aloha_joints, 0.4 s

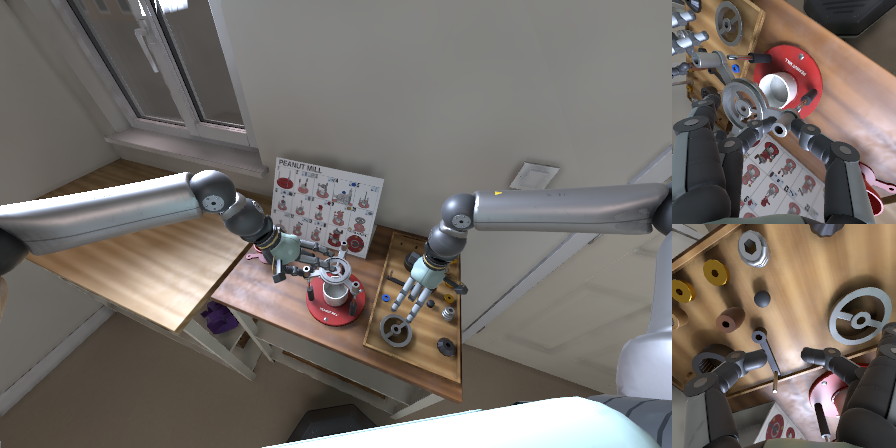R joints 102 57 -124 119 -65 -6 17, 433 -297 83, 1 1 -100, -66 75 0, 35, tips 0 -27 129, 23 103 129, 0 25 131, -23 102 129. L joints 91 38 -96 111 -60 6 73, 483 28 178, -1 -44 -90, 2 90 -44, 13, tips 0 16 144, 23 -78 145, 0 -15 148, -23 -78 145. Torso joints 830. Base. Camera 137 -11 699, 70 -9 -71, -13 -99 0
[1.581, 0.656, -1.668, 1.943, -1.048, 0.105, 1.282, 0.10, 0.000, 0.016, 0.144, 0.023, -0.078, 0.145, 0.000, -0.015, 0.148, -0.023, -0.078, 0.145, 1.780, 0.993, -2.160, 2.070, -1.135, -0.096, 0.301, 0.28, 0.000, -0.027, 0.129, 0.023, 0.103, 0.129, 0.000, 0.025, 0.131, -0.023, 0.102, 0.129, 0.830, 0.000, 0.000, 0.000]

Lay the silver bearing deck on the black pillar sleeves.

[1.554, 0.667, -1.674, 1.925, -1.019, 0.116, 1.224, 0.00, 0.000, 0.001, 0.138, 0.023, -0.077, 0.146, 0.000, 0.017, 0.129, -0.023, -0.078, 0.145, 1.780, 0.993, -2.160, 2.070, -1.135, -0.097, 0.301, 0.28, 0.000, -0.027, 0.129, 0.023, 0.103, 0.129, 0.000, 0.026, 0.131, -0.023, 0.102, 0.129, 0.830, 0.000, 0.000, 0.000]
